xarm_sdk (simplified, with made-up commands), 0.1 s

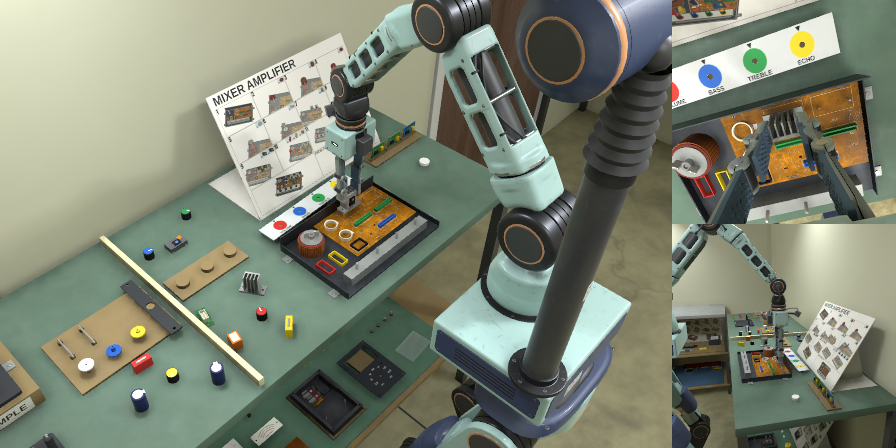R 510 -67 929, 1 -1 -100, 0 -100 1, 31. Base. Camera -274 790 1904, 51 -53 -68, -72 -70 1
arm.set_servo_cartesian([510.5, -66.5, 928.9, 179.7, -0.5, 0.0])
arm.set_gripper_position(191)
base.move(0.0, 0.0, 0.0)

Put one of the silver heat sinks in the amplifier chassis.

arm.set_servo_cartesian([510.5, -66.5, 920.9, 179.7, -0.9, 0.0])
arm.set_gripper_position(1)
base.move(-0.2, -0.1, 0.0)
